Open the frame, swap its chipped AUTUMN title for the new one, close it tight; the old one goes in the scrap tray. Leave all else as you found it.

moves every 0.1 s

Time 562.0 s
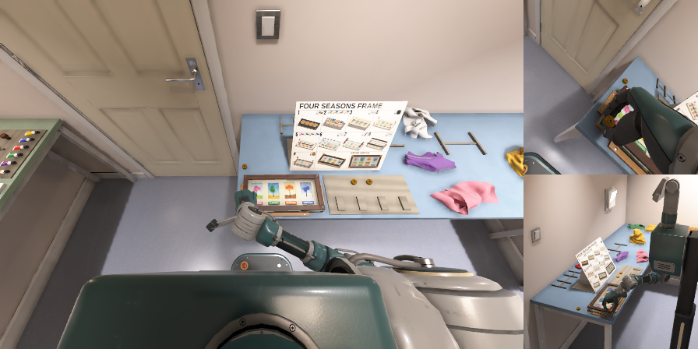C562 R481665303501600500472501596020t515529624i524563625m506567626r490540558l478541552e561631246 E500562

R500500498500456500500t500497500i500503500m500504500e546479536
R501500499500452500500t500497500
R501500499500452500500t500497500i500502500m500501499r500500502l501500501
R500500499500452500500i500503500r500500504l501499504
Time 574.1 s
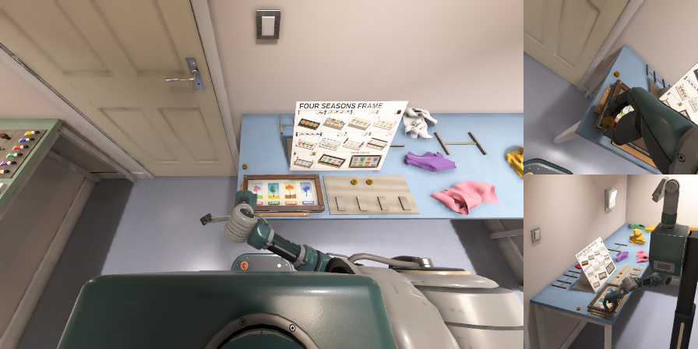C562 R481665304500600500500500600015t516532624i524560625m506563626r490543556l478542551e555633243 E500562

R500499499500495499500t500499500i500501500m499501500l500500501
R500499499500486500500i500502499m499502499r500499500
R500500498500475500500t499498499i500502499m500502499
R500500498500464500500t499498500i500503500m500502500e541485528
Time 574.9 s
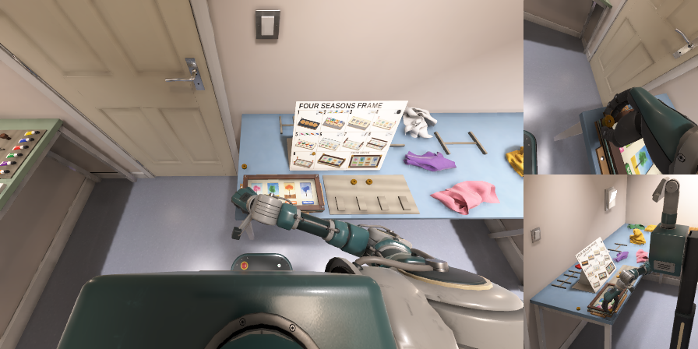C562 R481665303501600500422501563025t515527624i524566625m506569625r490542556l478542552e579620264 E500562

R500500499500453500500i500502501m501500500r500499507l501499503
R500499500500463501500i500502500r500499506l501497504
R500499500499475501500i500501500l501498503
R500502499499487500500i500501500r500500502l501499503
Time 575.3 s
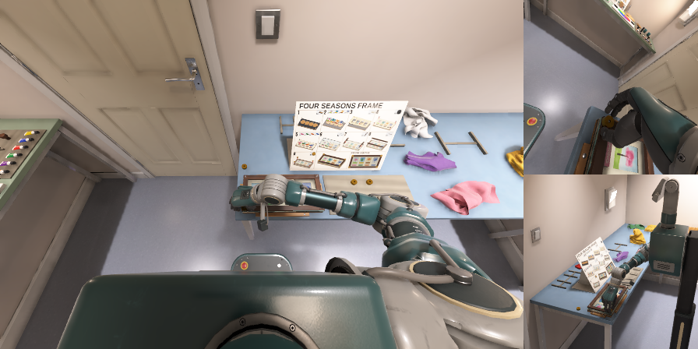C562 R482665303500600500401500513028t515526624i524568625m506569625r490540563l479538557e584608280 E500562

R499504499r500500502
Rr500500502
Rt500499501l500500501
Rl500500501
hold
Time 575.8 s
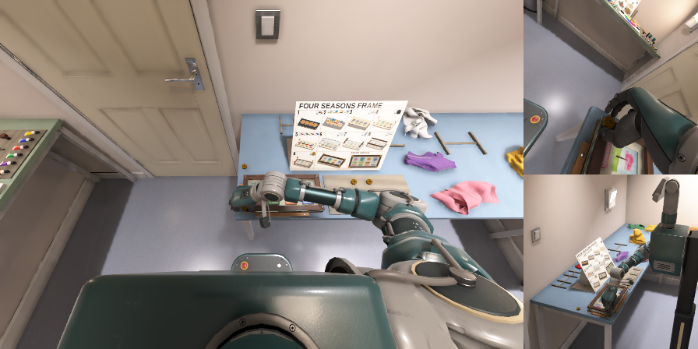C562 R481665303501600500400501509028t515525624i524569625m506569625r490540566l479539559e583607282 E500562

R500503499t500502500i500498500m500497500
R500501499t500505500i500496500m500495500l500500501
R500500499500501501500i500496500m500495500
R499500499500502501500t500505500i500496500m500496500
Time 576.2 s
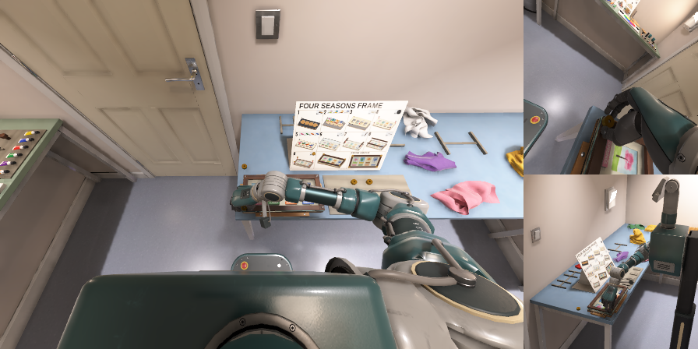C562 R482665303500600500400500510021t515529624i524565625m507565626r490540566l478539560e584607282 E500562

R499500498500503500500t500502499i499500500m500499499
R499500499500505500500t501509497i499497499m499495498r500500499l501501498
R499500499500509500500t502518494i499493498m499491496r500500497
R499499499500518500500t503523492i499490497m499488495l501500497
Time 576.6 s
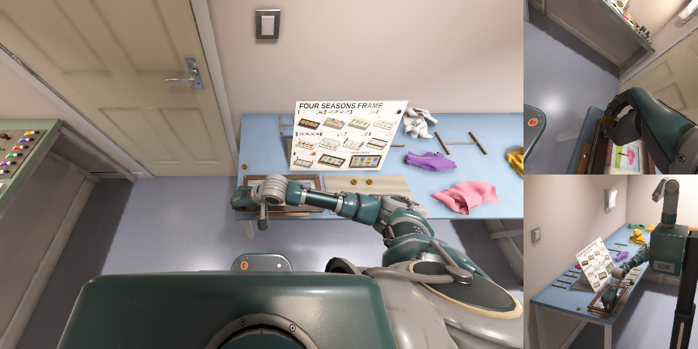C562 R482665303500600499402500521016t515532623i523562624m506564625r490540564l479539558e584609279 E500562

R498499499500527500500r500500497l501500497
R497499499501530500500t501514495i499495498m500490496r500500497
R497499499501531500500t501516495i499494498m500488496r500500497l500500498
R497499500500531500500t501519494i499493498m500487495r500500497l500500498
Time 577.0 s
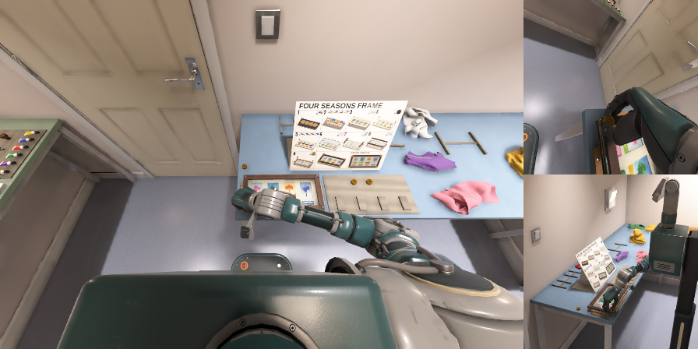C562 R481665303500600499418500557015t515532623i523561624m506564625r490540561l479539555e580618267 E500562

R498498500500531500500t502521492i499492497m500486494l500500498e481520472
R498499500501531500500t502522492r500501497l500501498
R498499500501531500500t502523492i499491497m499485494l500501498
R498498500501531500500
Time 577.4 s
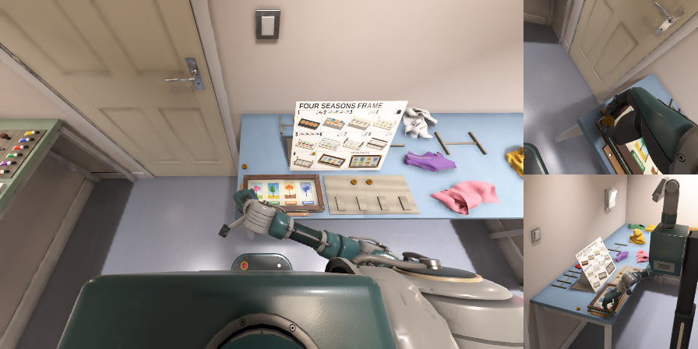C562 R481665303500600499457500590015t515532624i524560624m507564625r490541558l479540552e571627254 E500562

R498499500500531500500e468514478
R498499500500531500500t501520493i498493498m499487495r500501499l500501499
R498499501500529499500t501517494i498494498m499489495
R498499500500518499500t501514495i499495499m500490496
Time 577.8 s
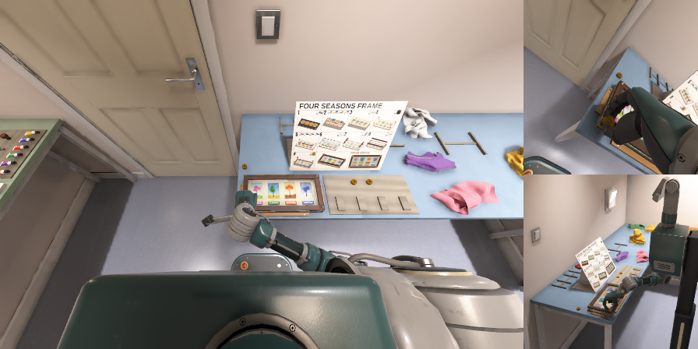C562 R481665304500600499498501600015t515532624i523561624m506564626r490541557l478541551e557632245 E500562

Rt501510497i500497499m500492497r499501499l500501499
Rt501507498i500499500m500493498
Rr499502499
R499499499t501506499m500494498r500501500
Rt500502499i500499499m500498499
R499499499500499500500t500500499i500500499m500500499r500499500
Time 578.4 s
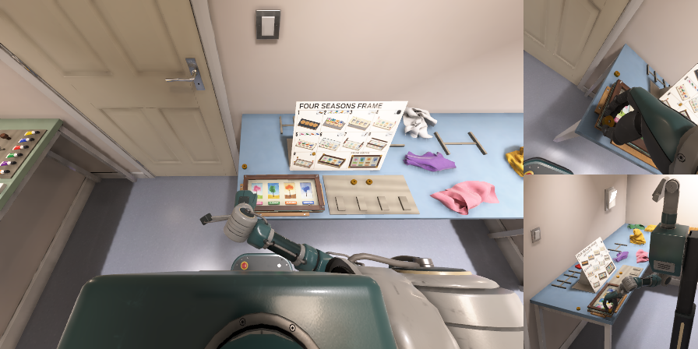C562 R481665304500600499500501600017t515531624i524561625m507564626r490543556l478542550e555633244 E500562

R499499499500497500500t500499500i500501500m500501500r500499500
R499499499501492500500t500499500i500502500m500502500
R499499499501482500500t500498500i500503500m500503500
R500499498500472500500t500496500i500504500m500504499r500499502l500499501e533489521
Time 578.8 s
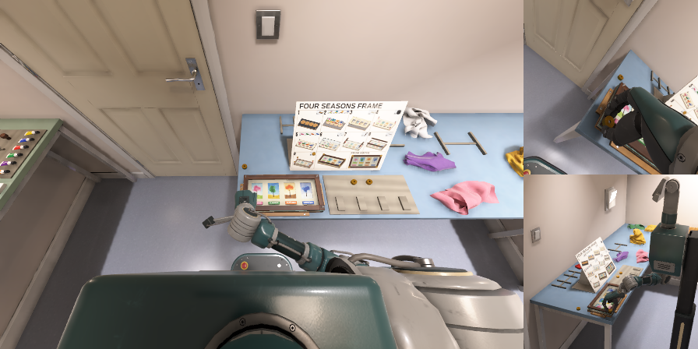C562 R481665304500600500486500599021t514529624i524563624m507567626r490542556l478542550e560632246 E500562

R500500498500460499500i500505501m500502500r500499504l500499503
R500501499500451499500m500501500l501498506
R501500499500448500500r500499506l501499504
R501500498499447500500i500501500
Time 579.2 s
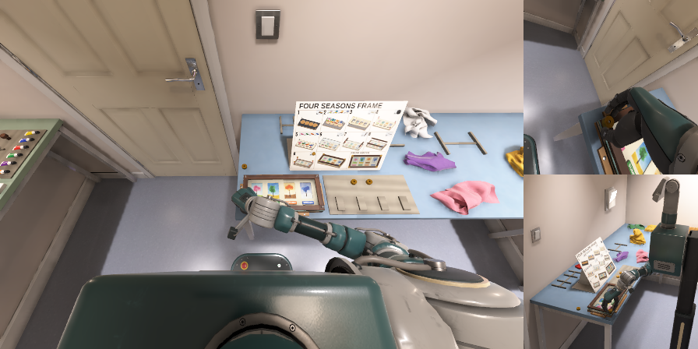C562 R481665303501600501427500568028t514526624i524568625m507569626r490541561l478540555e577621262 E500562

R501500499499447500500r500500504l500500502
R501500500499448500500r500500502
R501500500499449500500r500500502
R501500501499449500500r500500502l500500502
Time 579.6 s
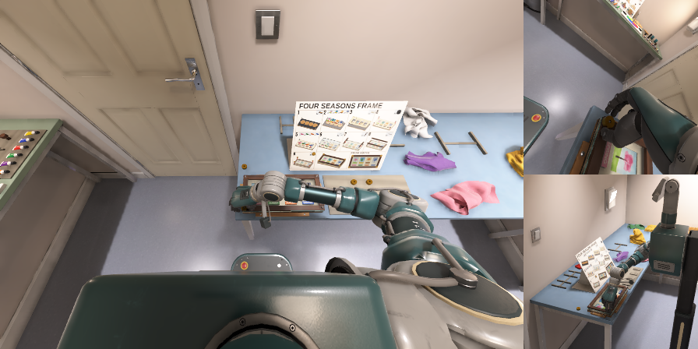C562 R482665303501600500400501497028t514525624i524568625m507569626r490540565l478540557e583605285 E500562

R501500501499449500500
R500500501499448500500
R499500501499447500500l501499501
R499500501499447500500t500499500
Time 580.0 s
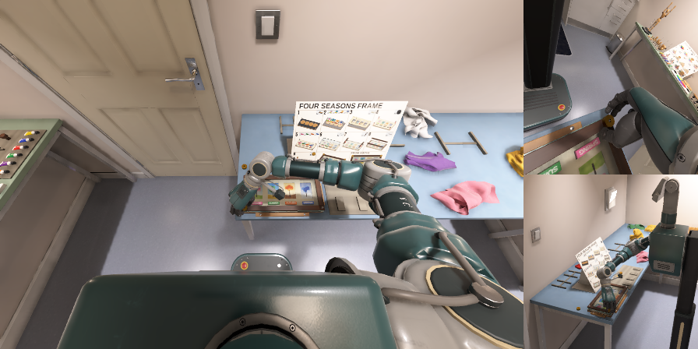C562 R482665304500600501430501428028t515525624i524568625m507569626r490540566l478540559e571597301 E500562

R498500500499447499500
R498499500500447499500
R498500500500446499500
R498500501500446499500
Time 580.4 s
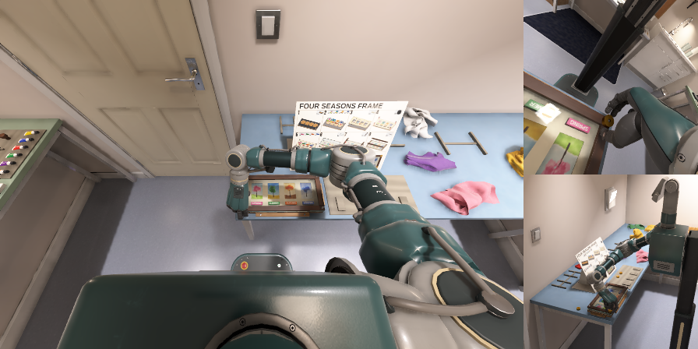C562 R482665304499600500502500400029t515525624i524568625m507569626r490540566l479539560e552594309 E500562

R498500501500447499500
R498500500500449499500e460487509
R498500499500459499500
R498500500501472499500
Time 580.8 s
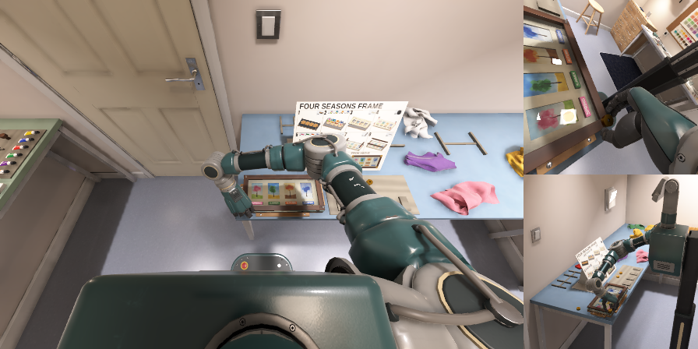C562 R482665304499600499563500422030t515525624i524570625m507569626r490540566l479539560e537589313 E500562

R499500501501485499500
hold
Ri501497500
Ri501496500
Rt500501501i501499500m500497500
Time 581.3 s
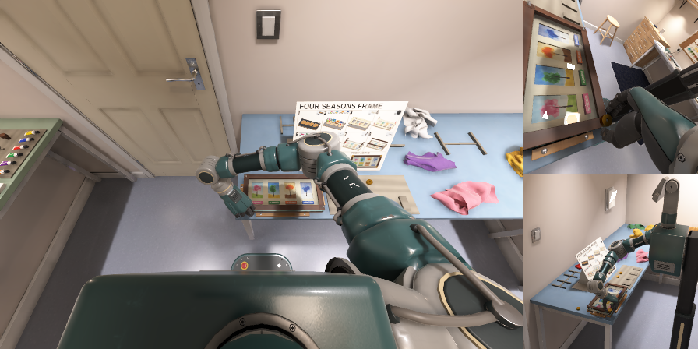C562 R481665304500600499576500435030t515525624i523571626m507569626r490540566l479539560e534589313 E500562

Rt500504500m500494499
R501500501501501499500
R501500501501503500500t500505500m500496500
R501500501500507500500t500505499i500495499m500499500r500500499
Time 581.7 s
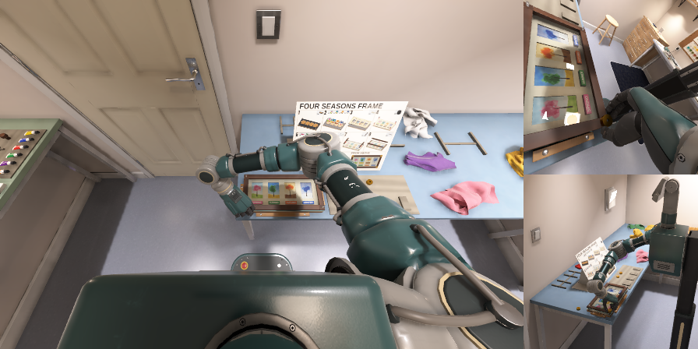C562 R482665305500600500575500434025t515528624i523572626m507564625r490540566l479539560e535589313 E500562

R501500500500516500500t501513496i500490498m499496498r500500497l500500498
R501500499500527500500t503522492i499486496m499491495
R502500499500539500500t503523491m499490495r500500497l501500497e526507496
R503500498500549499500t504523492i499489497m500491497r500500497
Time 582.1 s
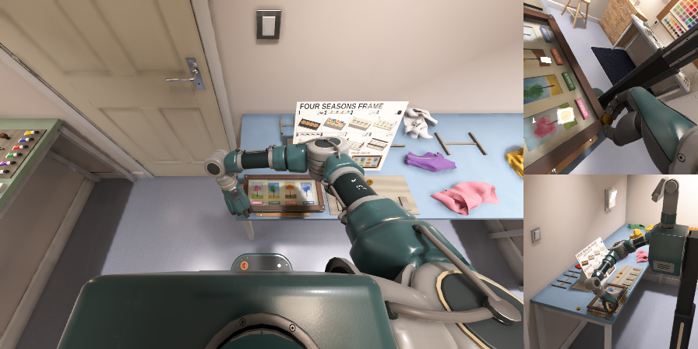C562 R482665304500600499545500411015t512533623i523565624m506561623r490540563l479539557e542591312 E500562

R503499498500553500500i499492498m500491497r500500497l501501497
R503499497500553500500t509521493m500490497r500500497
R503499497500553500500t509522492m499490496r500500497l500500498e548509483
R503499497500554500500t510522492r500501497l500500498
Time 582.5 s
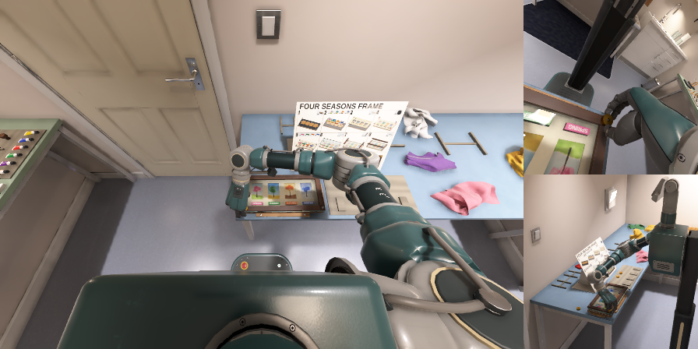C562 R482665304500600500469500405014t511533623i523564624m506561624r490540560l479540554e560596306 E500562

R502499497500554500500
R502499496499553501500
R501499495499552501500i499492498m500489495r500501498l500501498e539505473
R500499494499552501500e532511468
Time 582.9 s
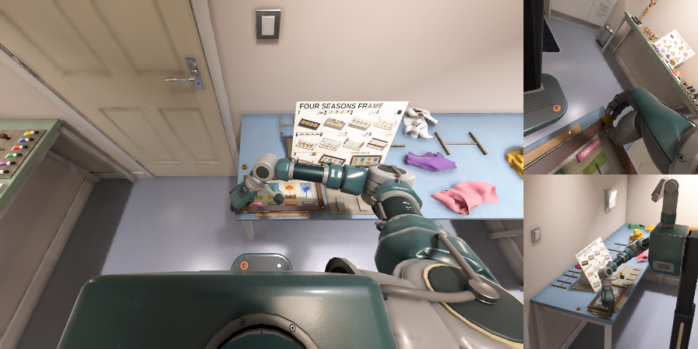C562 R482665304500600500411500454014t511533623i523564624m505561624r490541558l479540552e578599295 E500562

R499499494500551501500e523524456
R498498494500551501500t511519493i499493498m500490496r499501499l500501499e513532450
R497498495499552500500t512518494i499495499e502535448
R496498496499553501500t514517494m500490496r499502499e490539446
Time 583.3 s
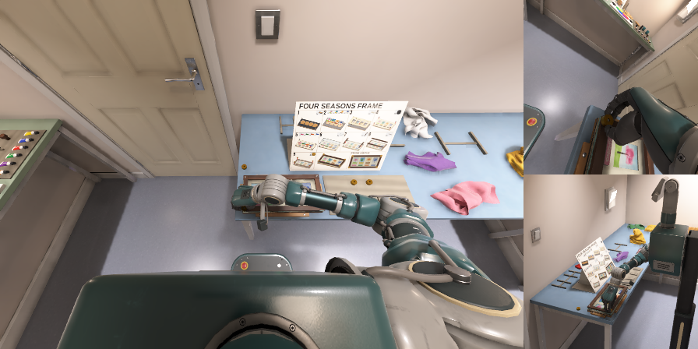C562 R482665303501600500404501527014t509533623i523563624m506563625r490542556l478542551e583611275 E500562

R496498496500554501500t514516495i499496499e478540444
R495498496500554501500t514514496m500493497r500501500e466538445
R494498495500554501500t507509497i499495498m500498499e454534448
R493498495500554501500t507508498i500494498m500498500e446529454
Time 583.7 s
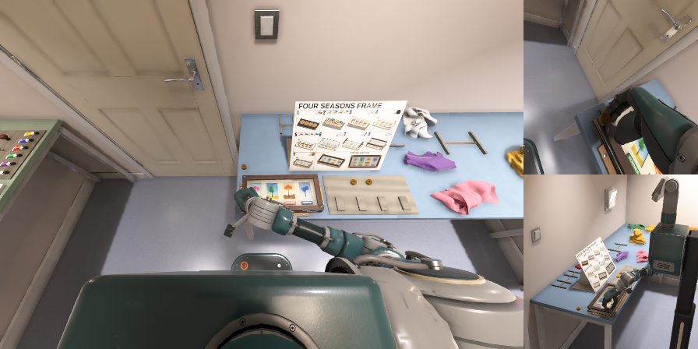C562 R481665304500600499452501587008t507537622i523565625m505556622r490543556l478542551e570627253 E500562

R493498496500545501500t508504500i500495499m501501501e450521466
R494499498500532500500t510506500m501498500e462512478
R495500498500518500500t510505500e477506488
Rt511503500i499498500m500497499
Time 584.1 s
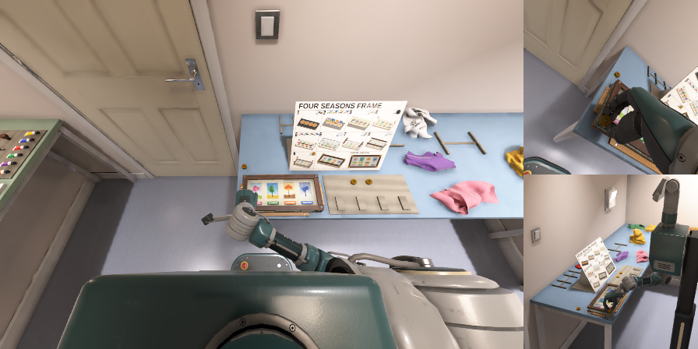C562 R481665304500600500499500600009t505537622i524563625m507559624r490543556l478542551e555633244 E500562

Rt510501501m500499500r500500501l500500501
Rt510499501i499499500r500499502l501499502
Ri500499500
R496501497500499501500t510498501i500501500m500501500r500498502l501499502
R497501498500497501500t509494502i500503500m500505500r500499505l501499504
